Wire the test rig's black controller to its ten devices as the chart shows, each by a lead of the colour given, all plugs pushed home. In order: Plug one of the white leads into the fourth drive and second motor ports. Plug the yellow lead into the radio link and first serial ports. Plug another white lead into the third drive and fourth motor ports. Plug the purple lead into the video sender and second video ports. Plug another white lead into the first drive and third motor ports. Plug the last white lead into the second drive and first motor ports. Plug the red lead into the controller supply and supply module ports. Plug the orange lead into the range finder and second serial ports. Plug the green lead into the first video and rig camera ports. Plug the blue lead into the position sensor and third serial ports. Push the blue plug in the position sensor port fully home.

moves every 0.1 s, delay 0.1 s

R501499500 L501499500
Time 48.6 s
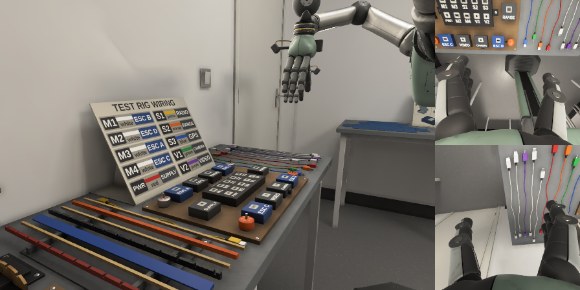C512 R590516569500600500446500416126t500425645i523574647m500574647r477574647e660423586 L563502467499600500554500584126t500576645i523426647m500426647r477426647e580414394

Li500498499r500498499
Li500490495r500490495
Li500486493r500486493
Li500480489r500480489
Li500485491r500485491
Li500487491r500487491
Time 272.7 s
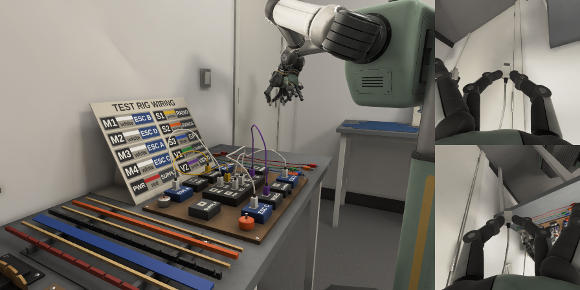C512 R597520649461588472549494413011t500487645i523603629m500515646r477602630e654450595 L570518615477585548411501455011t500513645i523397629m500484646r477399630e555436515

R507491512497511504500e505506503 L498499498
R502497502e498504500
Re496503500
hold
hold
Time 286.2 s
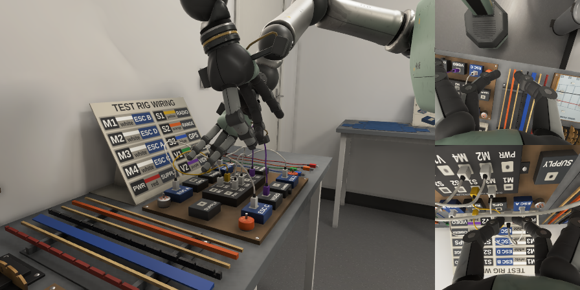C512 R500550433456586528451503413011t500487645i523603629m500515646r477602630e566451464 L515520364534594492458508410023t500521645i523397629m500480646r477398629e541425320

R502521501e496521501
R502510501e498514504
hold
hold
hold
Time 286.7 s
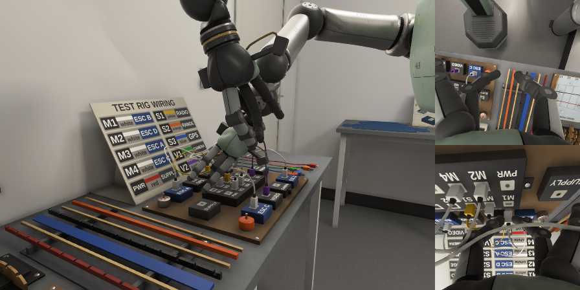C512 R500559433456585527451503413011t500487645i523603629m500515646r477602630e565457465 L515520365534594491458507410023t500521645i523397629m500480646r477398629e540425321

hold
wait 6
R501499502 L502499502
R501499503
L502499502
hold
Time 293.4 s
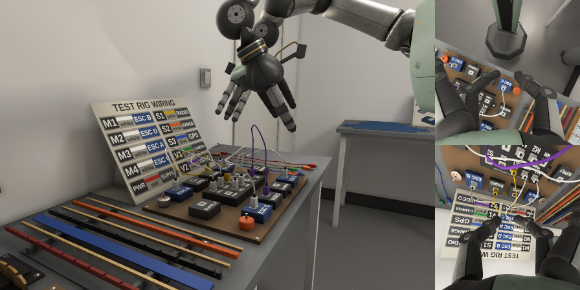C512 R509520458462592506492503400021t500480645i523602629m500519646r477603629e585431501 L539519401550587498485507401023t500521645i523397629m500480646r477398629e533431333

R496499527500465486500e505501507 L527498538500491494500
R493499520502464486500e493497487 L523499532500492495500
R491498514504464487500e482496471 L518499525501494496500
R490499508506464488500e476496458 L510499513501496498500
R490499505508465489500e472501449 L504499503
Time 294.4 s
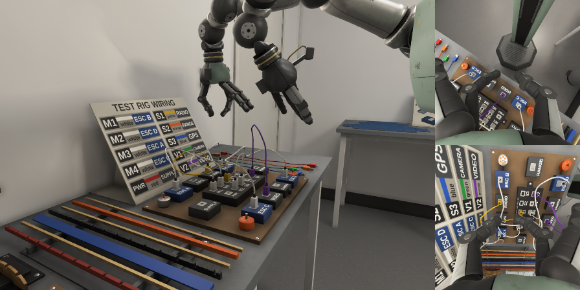C512 R500520471507599509594496467021t500480645i523602629m500519646r477603629e573433473 L552518419557582506500507400023t500521645i523397629m500480646r477398629e529439341

R494500499508478496500e486535463
R498501500504487497500e490530477
hold
hold
hold
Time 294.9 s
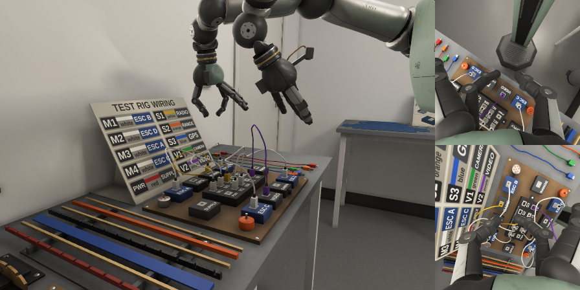C512 R497520470509598520600492494021t500480645i523602629m500519646r477603629e567443458 L552518419557582506500507400023t500521645i523397629m500480646r477398629e529439341

hold
hold
hold
R504500501
hold
hold
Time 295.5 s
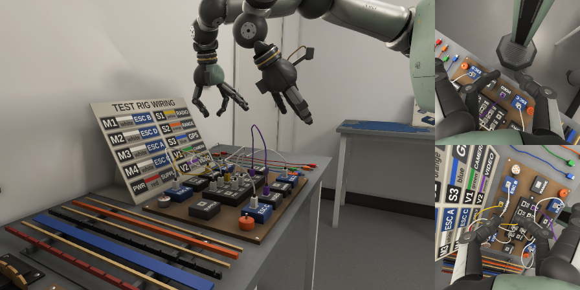C512 R497520470509597520600492494021t500480645i523602629m500519646r477603629e568443458 L552518419557582506500507400023t500521645i523397629m500480646r477398629e529439341

hold
B501499497
B503494487
B507487473
B511480460
B514474448
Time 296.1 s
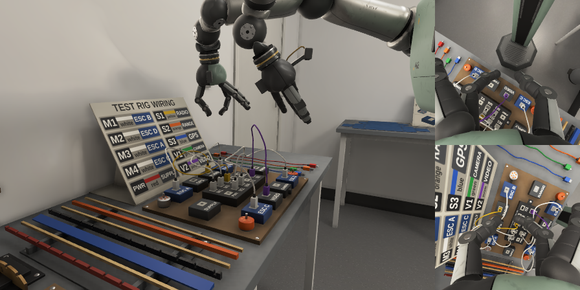C512 R500520478510597521599492490021t500480645i523602629m500519646r477603629e570443464 L552518424558582504496508400023t500521645i523397629m500480646r477398629e526439349

B516470438
B517466431
B517465428
B517464426
B517465427
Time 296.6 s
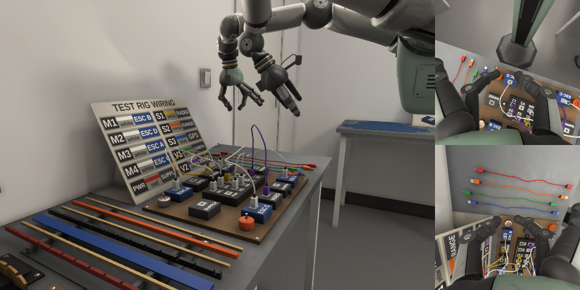C512 R521521530514598517594492467021t500480645i523602629m500519646r477603629e586443499 L560518466557582490473507404023t500521645i523397629m500480646r477398629e517439397

B517467432
B515470439
B513475449
R503499496501500500500 B510481460
B507488474
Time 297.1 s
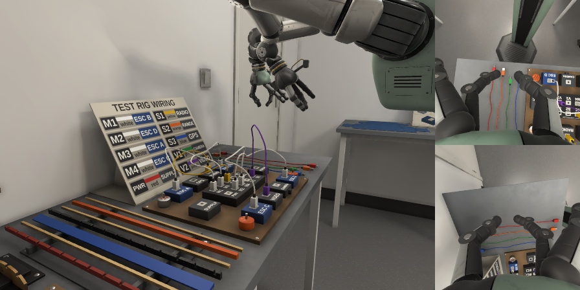C512 R556521576518598513583492445021t500480645i523602629m500519646r477603629e611443530 L578518504553582476451507413023t500521645i523397629m500480646r477398629e519439447

B503495488
hold
R500499496
hold
hold
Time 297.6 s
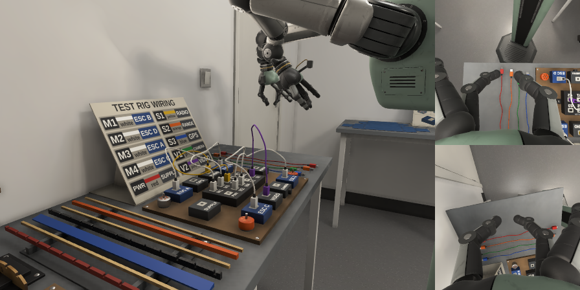C512 R564520582518597513580493441021t500480645i523602629m500519646r477603629e617443535 L582518510551582474446507416023t500521645i523397629m500480646r477398629e521439457

hold
hold
hold
hold
R500501499503492499500t500498500m500501500 L500512502498500497500
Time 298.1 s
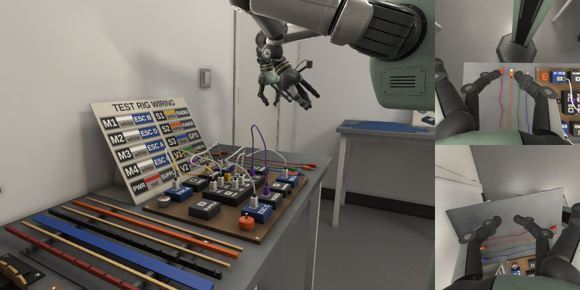C512 R564520583518597513580493441021t500480645i523602629m500519646r477603629e617443535 L582518510552582474446507416023t500521645i523397629m500480646r477398629e521439457

R498503501506483498500 L498526505496500493500
R495506502508477497500 L497538508494500490500
R493508502509473497500 L497544510493500489500
R493511501510470497500 L498548512493500489500
R494513502511468499500e513494516 L499549514493500489500
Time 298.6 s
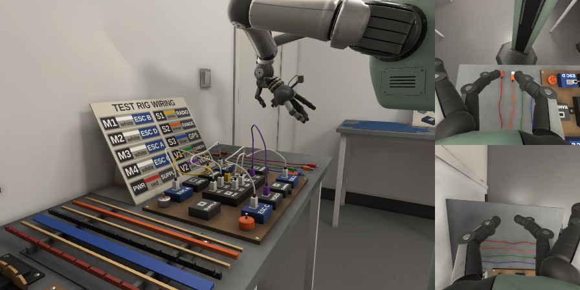C512 R561524584515594532596493475024t500478645i523602629m500520646r477603629e620437535 L581536514564569466447507415023t500521645i523397629m500480646r477398629e523455468

R493516502512468500500e517503525 L501548515494500490500
R493520504512468502500e518507528 L502547516495500492500
R493524504511468503500e520511530 L502542514497500494500
R493527503511468504500e524518535 L501536509498500496500
R493530502511468506500e528525538 L501527504499500498500
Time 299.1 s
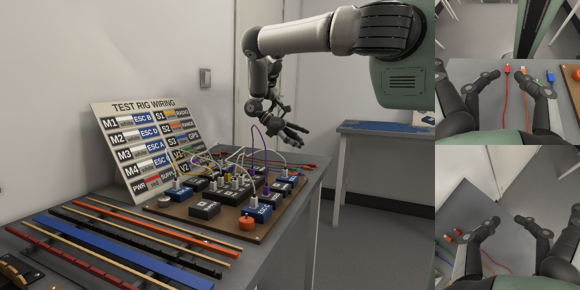C512 R556533586491585552596493527024t500478645i523602629m500520646r477603629e628438547 L581559521573555460448507415023t500521645i523397629m500480646r477398629e534470483

R492533503510468507500e532532539 L501520501
R493536504509469508500e535538538 L501510500
R494536504508471508500e540544536
R496532504506475508500e537539528 L501499499
R497525504505480507500e528530518
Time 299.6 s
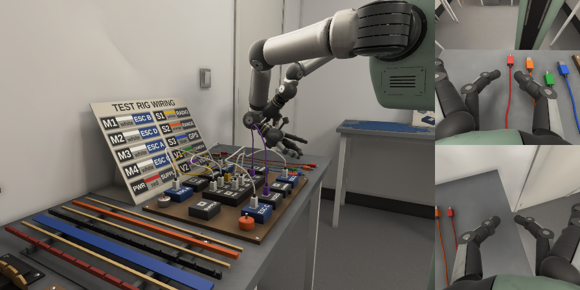C512 R551552588452572550566493575024t500478645i523602629m500520646r477603629e646455566 L581568522574553459448507415023t500521645i523397629m500480646r477398629e539477487

R498514502503488504500e516519509
hold
R499500500500499501500
R500499500
hold
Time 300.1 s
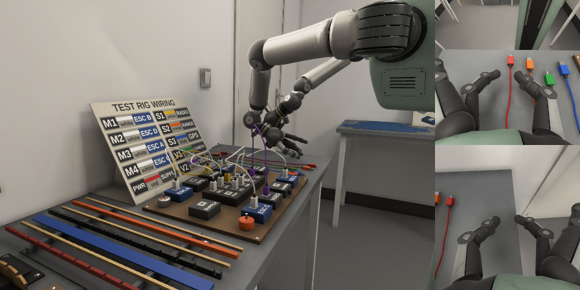C512 R549559589439567543551492586024t500478645i523602629m500520646r477603629e654463571 L581568522574553459448507415023t500521645i523397629m500480646r477398629e539477487

hold
hold
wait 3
R500499499
R499499499
hold
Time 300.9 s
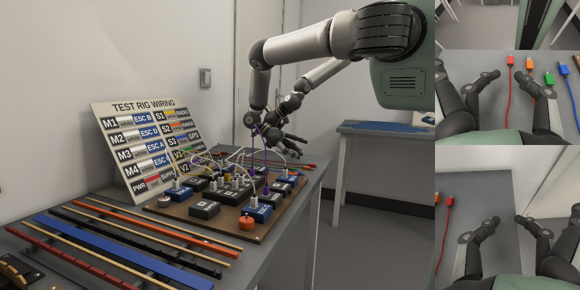C512 R549559589439567542551493586024t500478645i523602629m500520646r477603629e654463571 L581568522574553459448507415023t500521645i523397629m500480646r477398629e539477487

L500500498
hold
L502500498
L510503493
L518506487
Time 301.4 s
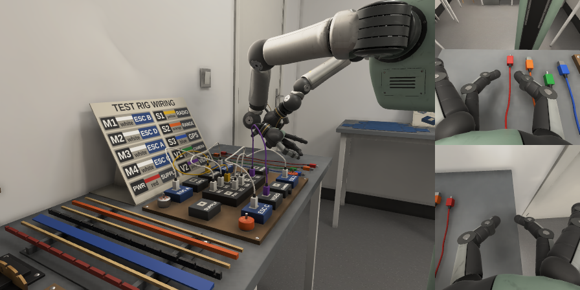C512 R549559589439567542551493586024t500478645i523602629m500520646r477603629e653463571 L582568522574553459448507415023t500521645i523397629m500480646r477398629e538477486

L522507484500499499500
L520507485
L514509490
L508510495
R501499500 L504509498
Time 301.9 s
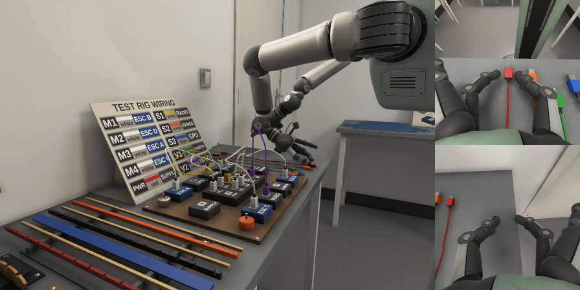C512 R549559589439567542551493586024t500478645i523602629m500520646r477603629e653463571 L590573516575553460449508414023t500521645i523397629m500480646r477398629e534482482

L501506499
hold
hold
Lt500501500
hold
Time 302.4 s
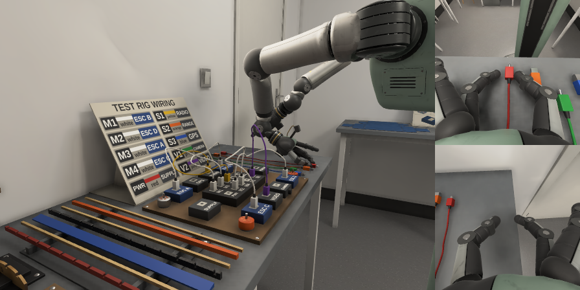C512 R549558589439567542551493586024t500478645i523602629m500520646r477603629e654463571 L591575516575552460449507414023t500521645i523397629m500480646r477398629e535484482

hold
Lt500500501m500513497
Lt500491500m500516494
Lt500480495m500516493
Lm500515492
Lm500515492
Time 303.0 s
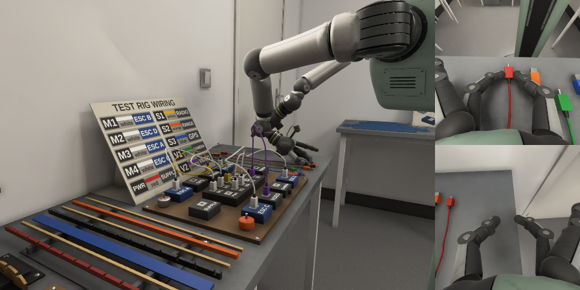C512 R549559589439567542551493586024t500478645i523602629m500520646r477603629e653463571 L591575515575552460449507414011t500517645i523397629m500488644r477398629e535484482

Lm500517492
hold
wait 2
L499496498501500501500
L497490496501500502500t500486495e494489497
L493483491503500505500e485481487
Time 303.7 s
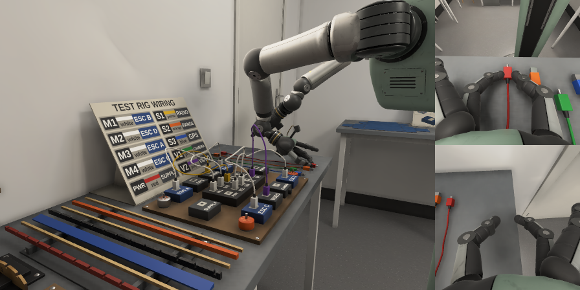C512 R549559589439567542551493586024t500478645i523602629m500520646r477603629e654463571 L591575515575553460449507414010t500515645i523397629m500487644r477398629e534484482

R500499498 L488479486506499510500e475475476
R498498495 L482475481509498515500
R495498491501500501500 L480474477511499518500
R489498483501500502500 L480476477512499520500
R483498475502500503500 L482480480513498522500
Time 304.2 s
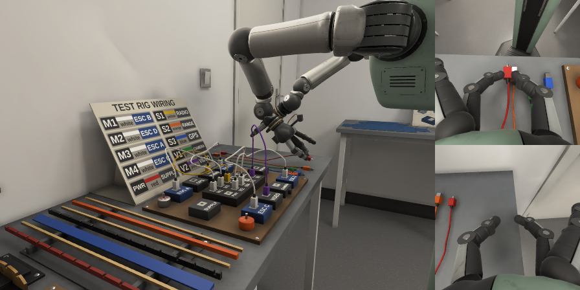C512 R547558587438566543551492586024t500478645i523602629m500520646r477603629e651464570 L581563507559576471449507415010t500515645i523397629m500487644r477398629e518466462

R476500468502500505500 L486486485514498523500
R472502462503499505500 L490492489513499523500e496476486
R470506459503499505500 L495498494513499523500e503480500
R470510460503500506500 L499503499513498523500e508486512
R475514464503500505500 L502508503512498522500
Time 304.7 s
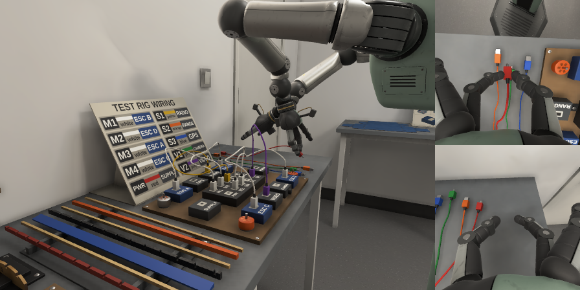C512 R534559570433559545551493586024t500478645i523602629m500520646r477603629e639469564 L574559502526596493448507415010t500515645i523397629m500487644r477398629e515455454

R480515471502499504500 L505510507512499521500
R486515480502499503500 L506511508511499518500
R492513488501500503500 L506510507508499514500
R497507494 L504506504505499508500
L503502501502500503500
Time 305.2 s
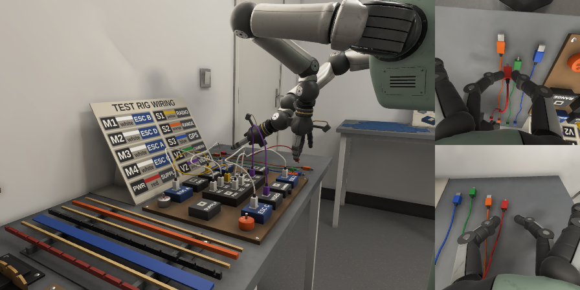C512 R523568557429553547551493586024t500478645i523602629m500520646r477603629e628479554 L575564506490598514448507415010t500515645i523397629m500487644r477398629e526455472

hold
hold
hold
hold
hold
hold
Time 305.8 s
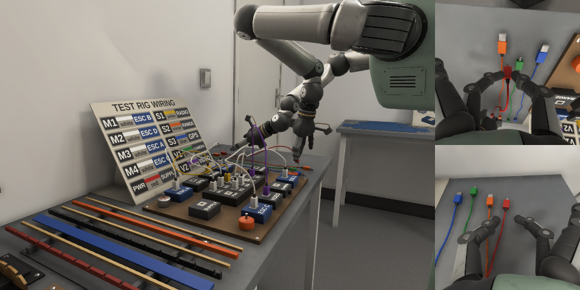C512 R523568557429553546551493586024t500478645i523602629m500520646r477603629e628479554 L576565506489598515448507415010t500515645i523397629m500487644r477398629e526455473

hold
R502499500 L501499500
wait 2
L502499500
hold
R499499501500501500500
R490502505501505500500
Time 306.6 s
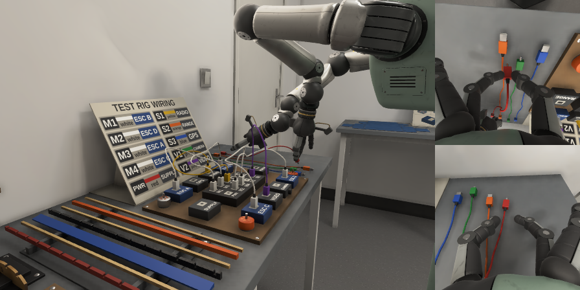C512 R523568557429553546551493586024t500478645i523602629m500520646r477603629e628479554 L576565506489598515448507415010t500515645i523397629m500487644r477398629e526455473

R480506509501509500500
R476508511500511500500
R478508510500510499500
R486509507500506499500
R494509504500503500500
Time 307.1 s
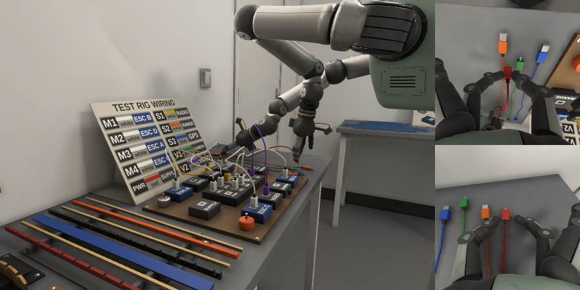C512 R513572562437553557563492577024t500478645i523602629m500520646r477603629e620489544 L576565506489598515448507415010t500515645i523397629m500487644r477398629e526455473

R500507502
R502504500
hold
R501501500
hold
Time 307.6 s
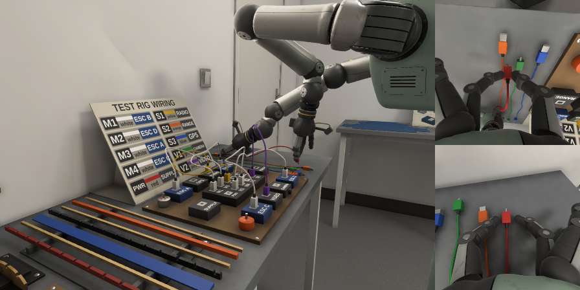C512 R512575563438553558565492576024t500478645i523602629m500520646r477603629e619492540 L576564506489598515448507415010t500515645i523397629m500487644r477398629e526455473

hold
R502501500
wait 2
Rt500501500m500486496
Rt500509500m500484494
Rt500521495m500484493
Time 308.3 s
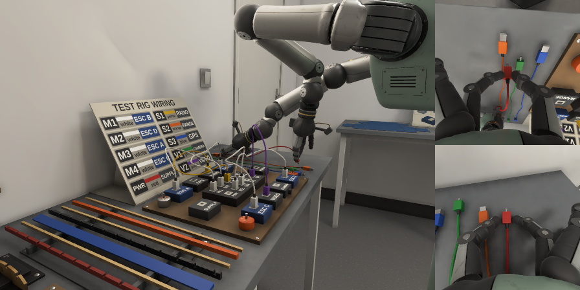C512 R511575563438553558565493576014t500479645i523602629m500510644r477603629e619492540 L576565506489598515448507415010t500515645i523397629m500487644r477398629e526455473

Rm500485492
hold
Rt500514495m500482491
hold
hold
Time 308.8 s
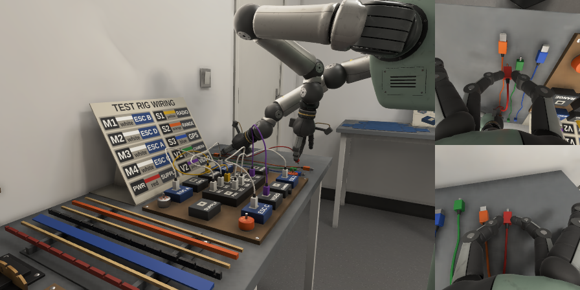C512 R511575563438553558565493576011t500485645i523602629m500513644r477603629e619492540 L576565506489598515448507415010t500515645i523397629m500487644r477398629e526455473

hold
R503497501499500499500 L500498500
R504492501498500497500 L500497501
R505486503495500493500 L500495501
R507484505491501489500 L502494501
R508481508488502485500 L506492502500502502500
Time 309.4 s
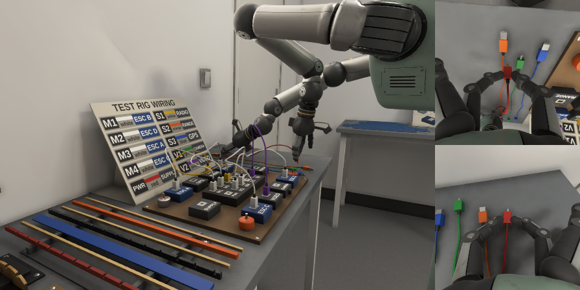C512 R512573563441558556564492576011t500484646i523602629m500512644r477603629e619489542 L575564506489598515448507415010t500515645i523397629m500487644r477398629e526454472

R510482509485502482500 L511491504501504503500
R514481508485502481500 L519488506501506504500e519489519
R520481504486502483500 L525485507502508505500e526487524
R527479499488502487500 L530482509502510506500e531484526
R535478496491502490500 L531479511502512507500e540474525
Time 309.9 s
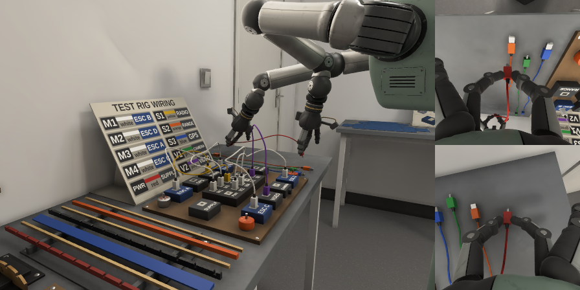C512 R519564567465585539565492576011t500484646i523602629m500512644r477603629e616480540 L582558509485597518441506420010t500515645i523397629m500487644r477398629e534449480

R541477492494502492500 L531475516503513507500e545465520
R545475489495502494500 L529471520504514507500e540468513
R545475487495503495500e523479526 L524468523505515508500e532471506
R545475486494504494500e520469520 L519465526505515508500e533464498
R543474484493505492500e515462512 L513464528505514507500e524465491
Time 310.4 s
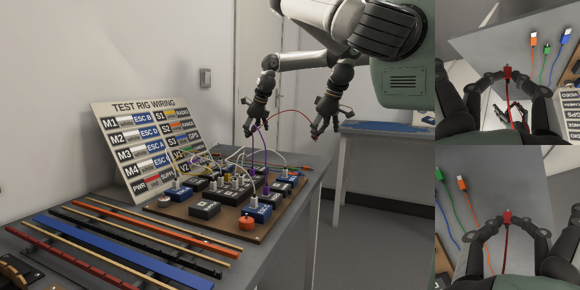C512 R543551561479594528568494573011t500485646i523602629m500512644r477603629e628467555 L599542520478592531420501440010t500515645i523397629m500487644r477398629e560428489

R542473484491506490500e512460506 L507463530505514506500e511473488
R538473485487507489500e509460501 L502464530505513505500
R535473485485509487500e508463497 L498467528505511504500
R532473486483510486500e503469493 L497471525505509504500
R528473486481511486500e500475491 L497476520504507503500
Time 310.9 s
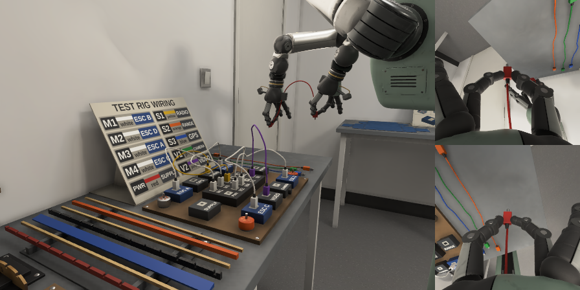C512 R564536552499600508576496565011t500485646i523602629m500512644r477603629e634446556 L601523536477587544409496460010t500515645i523397629m500487644r477398629e563417482

R523474487479512487500e497479489 L499487510502504502500
R520476487479512487500e493485487
R516479489479511488500e491489486 L501499499501500500500
R512481490480510490500e488492485
R509484492483509492500e488494485
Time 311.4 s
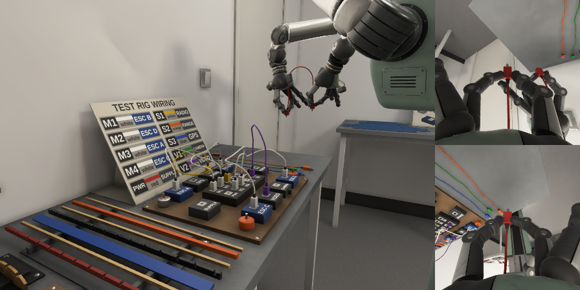C512 R574524545517594472587499549011t500485646i523602629m500512644r477603629e633439552 L600518541477585548407495464010t500515645i523397629m500487644r477398629e562416481

R508488493486507493500e489496486
R505493496492504496500
R503497497
hold
hold
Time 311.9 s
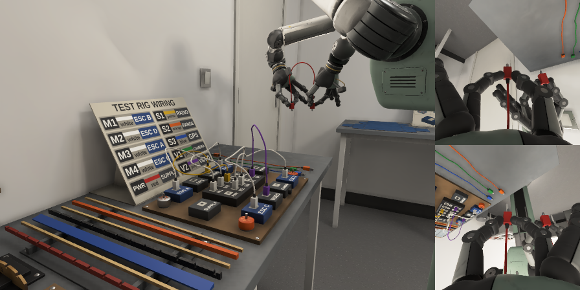C512 R577518543521585451592500540011t500485646i523602629m500512644r477603629e630436548 L600518541477585548407495464010t500515645i523397629m500487644r477398629e562416480

hold
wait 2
R501500498
R501501497 L500500499
hold
hold
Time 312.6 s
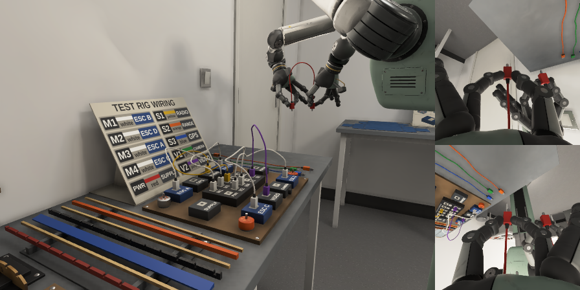C512 R577519542522585451592500540011t500485646i523602629m500512644r477603629e630436548 L600518541477585548407495464010t500515645i523397629m500487644r477398629e562416481

hold
B500502503
B500509511
B499519523
R498499496 B499528536
B498537548
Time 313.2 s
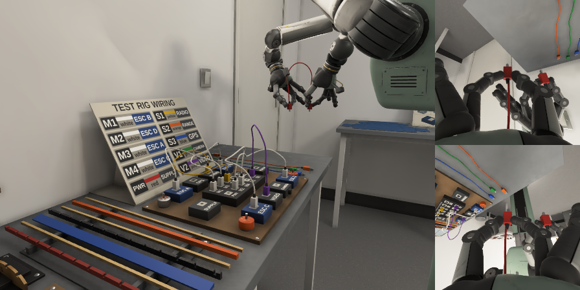C512 R571519538523585452590500543011t500485646i523602629m500512644r477603629e624437545 L595519537475585547408495461010t500515645i523397629m500487644r477398629e558416475

B497544557
B496550564
B496555571
B496557574
B495559576
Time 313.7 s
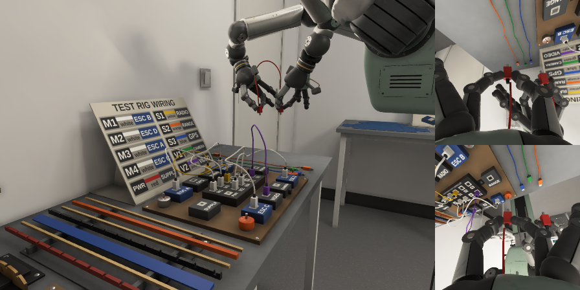C512 R529519495534585459576500564011t500485646i523602629m500512644r477603629e574436511 L552518499465585539421495439010t500515645i523397629m500487644r477398629e531416425

B495558575
L502498498 B495556573
B496552568
L503499501 B497548562
B498540552
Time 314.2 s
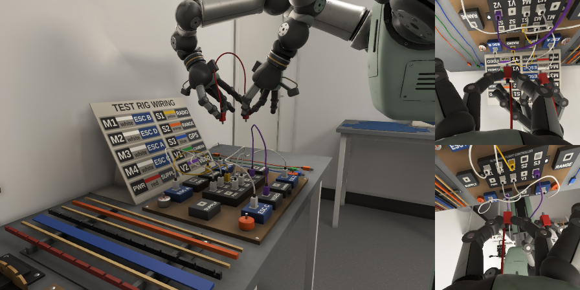C512 R500519442544585470558499582011t500485646i523602629m500512644r477603629e544436475 L521518452456585530438496421010t500515645i523397629m500487644r477398629e520416382

B498533542
B499524531
B499514519
hold
hold
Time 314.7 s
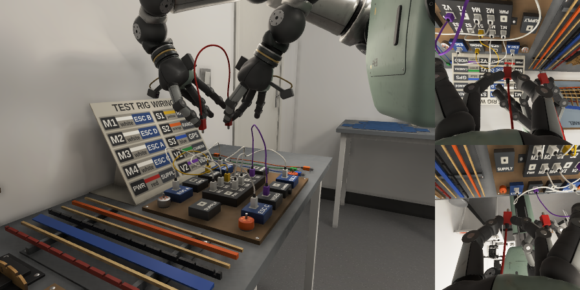C512 R490519409548585476546499589011t500485646i523602629m500512644r477603629e528436448 L509518423452585523450496413010t500515645i523397629m500487644r477398629e518416353

hold
hold
L500499497500500500500
hold
hold
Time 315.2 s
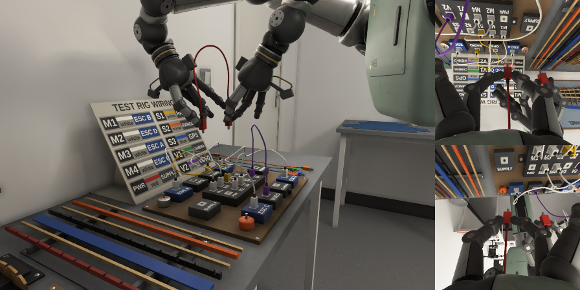C512 R490519410547585476546500589011t500485646i523602629m500512644r477603629e528436448 L510518424452585523450495413010t500515645i523397629m500487644r477398629e518416353

hold
hold
hold
hold
R501502500498499501500 L501503502500504500500
